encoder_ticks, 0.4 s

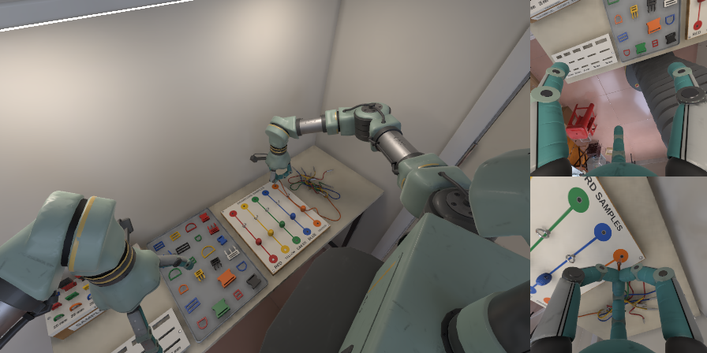R joints 81 53 -99 81 -118 87 -100, 531 -393 828, 0 0 -100, 22 -97 0, 0, tips 0 -7 134, 7 5 134, -7 4 132. L joints 111 42 -93 120 -108 112 -48, 405 171 1070, 0 0 -100, 0 -100 0, 142, tips 0 82 147, 71 -41 147, -71 -41 147. Torso joints 365. Base. Camera 159 149 1537, 43 -54 -73, -78 -62 -1
2972,2656,924,2969,702,3039,910,0,0,-7,134,7,5,134,-7,4,132,3307,2522,991,3412,820,3323,1496,142,0,82,147,71,-41,147,-71,-41,147,365,0,0,2048

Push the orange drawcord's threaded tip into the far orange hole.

2964,2647,925,2950,705,3031,904,0,0,-1,131,-1,-1,129,-2,1,129,3307,2522,991,3412,820,3323,1496,142,0,82,147,71,-41,147,-71,-41,147,365,0,0,2048
